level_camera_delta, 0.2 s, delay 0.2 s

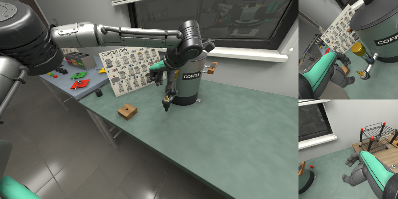R 428 89 160, -30 77 57, 93 11 35, 34, tips 15 22 124, 24 71 125, 6 72 125, -10 40 66, -21 39 60. L 35 248 384, -10 99 3, 44 7 -89, 43, tips 15 -18 125, 24 -76 125, 7 -76 126, -10 -41 63, -22 -40 57. Base. Head 20 24. Camera 1179, -6 63 77, 100 9 0

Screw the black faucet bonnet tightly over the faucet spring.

R499499500500500500500t500500500i500500500m500500500r500500500l500500500 L403493526499500498512t500507500i500494500m499494500r500500502l501500502 B500500500 E500500
